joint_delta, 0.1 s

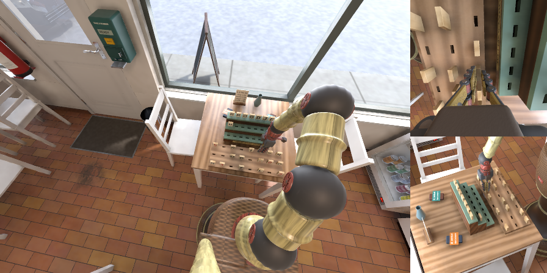R joints 11 32 35 90 0 23 -102, 560 -103 806, -1 0 -100, 100 0 -1, 11. Torso joints 282. Base. Camera 46 202 1757, 50 9 -86, 18 -98 0

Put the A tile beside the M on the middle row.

R499486497509500509501489 B500500500
